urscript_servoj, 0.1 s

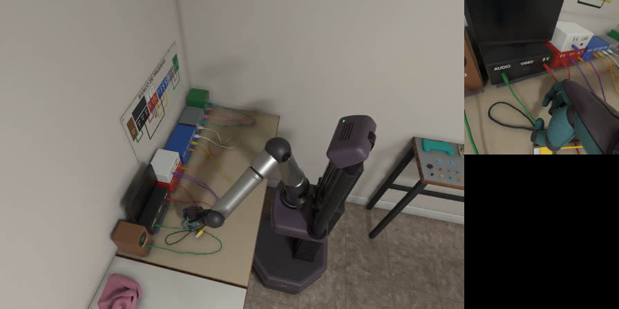R joints -32 24 17 97 122 -58 -44, 514 285 60, 29 24 -93, 64 -77 0, 13, tips 17 27 106, 17 67 108, 6 43 74, -10 41 66, -21 39 60. Torso joints 510. Base. Camera 195 763 1220, 15 -61 -78, -97 -23 0
servoj([-0.5577, 0.4240, 0.2951, 1.6981, 2.1339, -1.0200, -0.7696])
rq_move(221)
set_thumb([0.017, 0.027, 0.106])
set_index([0.017, 0.067, 0.108])
set_middle([0.006, 0.043, 0.074])
set_ring([-0.010, 0.041, 0.066])
set_little([-0.021, 0.039, 0.060])
set_torso([0.510])
set_base([0.000, 0.000, 0.0000])

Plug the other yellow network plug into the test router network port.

servoj([-0.5123, 0.3052, 0.3249, 1.8776, 2.0908, -0.8419, -0.8475])
rq_move(220)
set_middle([0.006, 0.044, 0.073])
set_base([0.000, 0.000, -0.0002])
